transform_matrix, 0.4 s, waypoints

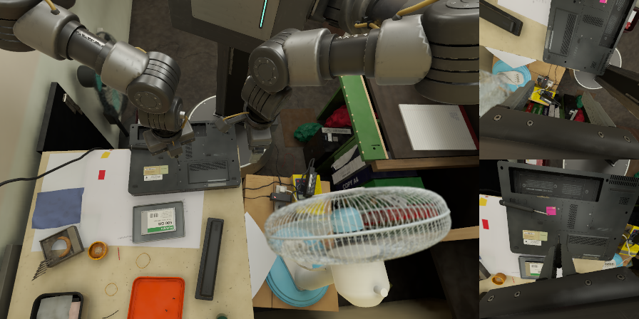R 449 -40 863, 0 0 -100, -69 72 0, 10. L 373 149 928, 0 0 -100, -91 -42 0, 92. Base. Camera 681 157 1529, -38 -3 -92, -32 94 10
right matrix: -0.722 -0.692 0.001 0.449 -0.692 0.722 -0.003 -0.040 0.001 -0.003 -1.000 0.863; gripper: 0.010
left matrix: 0.424 -0.906 -0.002 0.373 -0.906 -0.424 0.000 0.149 -0.001 0.001 -1.000 0.928; gripper: 0.092
base: 0.000 0.000 0.000

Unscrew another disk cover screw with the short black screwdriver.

right matrix: -0.864 -0.504 -0.001 0.449 -0.504 0.864 -0.004 -0.040 0.002 -0.003 -1.000 0.858; gripper: 0.000
left matrix: 0.423 -0.906 -0.002 0.373 -0.906 -0.423 0.001 0.149 -0.001 0.001 -1.000 0.927
